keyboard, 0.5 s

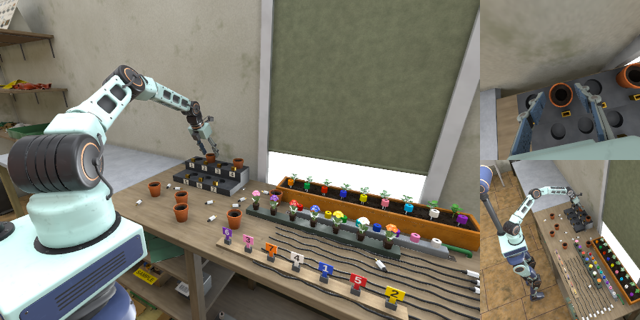R -163 381 1154, 22 88 41, 87 1 -49, 71. Base. Camera 516, 0 35 94, 100 1 0

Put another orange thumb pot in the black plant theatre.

> a62 r19 s60 i2 l1
